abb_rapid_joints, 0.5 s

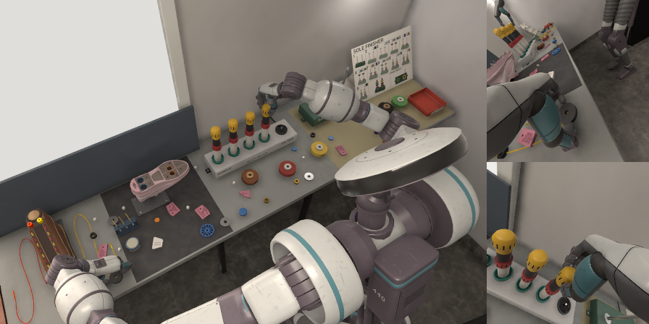R joints 71 41 -50 104 37 -81 47, 785 -183 265, 3 0 -100, 100 0 3, 34, tips 19 31 153, 34 85 154, 9 86 154. L joints 34 63 -22 61 105 -84 -109, 523 666 3, 1 0 -100, -10 100 0, 32, tips 24 -22 137, 24 -94 138, 9 -55 93. Torso joints 512. Base. Camera -110 476 1403, 50 -30 -81, -51 -86 1
T_ROB_R: MoveAbsJ [71.3,41.1,-50.3,103.9,37.0,-81.2,46.7], vmax, fine, tool0;
T_ROB_R: g_MoveTo 33.7;
T_ROB_R: Set_thumb [19.0,31.2,152.6];
T_ROB_R: Set_index [34.3,85.0,154.2];
T_ROB_R: Set_middle [9.0,85.6,153.7];
T_ROB_L: MoveAbsJ [34.0,62.8,-21.9,61.5,104.9,-83.6,-108.5], vmax, fine, tool0;
T_ROB_L: g_MoveTo 32.0;
T_ROB_L: Set_thumb [23.8,-22.0,136.8];
T_ROB_L: Set_index [23.9,-94.2,137.7];
T_ROB_L: Set_middle [8.8,-54.6,92.6];
Set_torso [511.7];
Set_base [0.0,0.0,0.0];

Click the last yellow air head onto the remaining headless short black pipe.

T_ROB_R: MoveAbsJ [70.3,40.8,-50.8,102.9,36.1,-79.9,46.6], vmax, fine, tool0;
T_ROB_R: g_MoveTo 18.4;
T_ROB_R: Set_thumb [25.8,74.1,135.6];
T_ROB_R: Set_index [31.2,63.5,147.4];
T_ROB_R: Set_middle [8.0,63.8,145.1];
T_ROB_L: MoveAbsJ [34.6,62.5,-22.1,61.2,104.5,-83.7,-108.5], vmax, fine, tool0;
T_ROB_L: Set_thumb [23.9,-22.0,137.0];
T_ROB_L: Set_index [23.8,-94.1,138.1];
T_ROB_L: Set_middle [8.9,-54.6,92.6];
Set_torso [510.2];
Set_base [-0.1,0.0,0.0];
